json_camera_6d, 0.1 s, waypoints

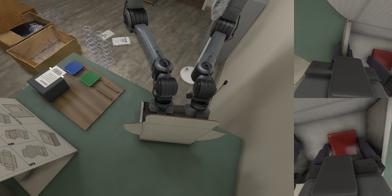R 50 110 639, -9 72 69, -99 -10 -3, 93. L 199 147 625, -11 89 45, -99 -11 -2, 13. Base. Camera 1457, 8 -52 -85
{"right": {"position": [0.050, 0.110, 0.639], "rotation": [-0.051, 0.687, -0.725, -0.994, -0.103, -0.027], "gripper": 0.093}, "left": {"position": [0.199, 0.147, 0.625], "rotation": [-0.028, 0.450, -0.892, -0.993, -0.111, -0.025], "gripper": 0.013}, "base": [0.000, 0.000, 0.000]}

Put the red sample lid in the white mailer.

{"right": {"position": [0.049, 0.109, 0.641], "rotation": [-0.059, 0.685, -0.726, -0.994, -0.107, -0.021], "gripper": 0.094}, "left": {"position": [0.200, 0.148, 0.631], "rotation": [-0.035, 0.429, -0.903, -0.993, -0.116, -0.017], "gripper": 0.004}, "base": [0.000, 0.000, 0.000]}
